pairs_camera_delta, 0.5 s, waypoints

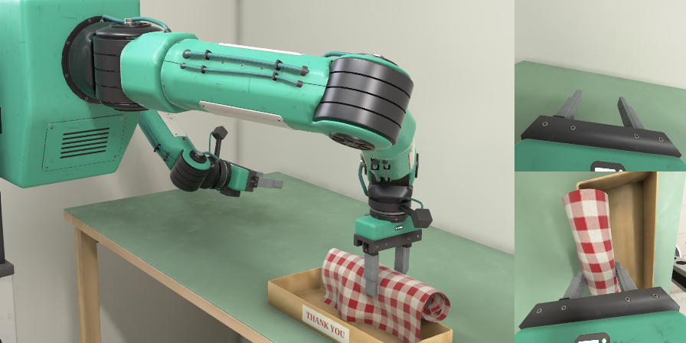R 217 189 1403, -1 97 25, -82 14 -55, 54. L 23 19 1912, 80 10 58, 56 20 -80, 70. Base. Camera 611, 1 -97 -25

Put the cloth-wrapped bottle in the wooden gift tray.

R: position x=-28 y=+21 z=-14 rotation rx=+0.1 ry=+0.0 rz=+0.0 grip=-10 | L: position x=-1 y=+0 z=+0 rotation rx=+0.0 ry=+0.0 rz=+0.0 | base forward=+0 left=+0 turn_left=+0.0
